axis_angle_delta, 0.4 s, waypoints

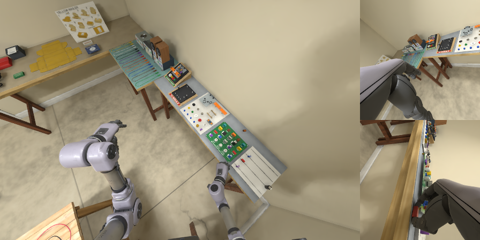R 258 -339 15, 13 -76 -64, 99 4 15, 10, tips 14 29 124, 22 64 126, 5 43 71, -11 40 63, -27 38 57. L 428 265 373, 7 6 -100, -99 15 -6, 96, tips 15 12 123, 26 -105 124, 5 -106 125, -16 -106 122, -40 -102 103. Base. Head -6 64. Camera 221 -6 930, 43 -4 -90, -10 -100 0

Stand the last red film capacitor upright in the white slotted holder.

right position: -0.3 -0.4 2.8; rotation: 0.92 0.35 0.18 5.6; gripper: 0.0; thumb: 0.2 0.6 -0.1; index: -0.1 -0.7 -0.2; middle: 0.0 0.0 -0.5; ring: 0.0 0.0 -0.5; little: 0.0 0.0 -0.3
left position: 0.0 0.0 0.0; thumb: 0.0 0.0 0.0; little: 0.0 0.0 0.0
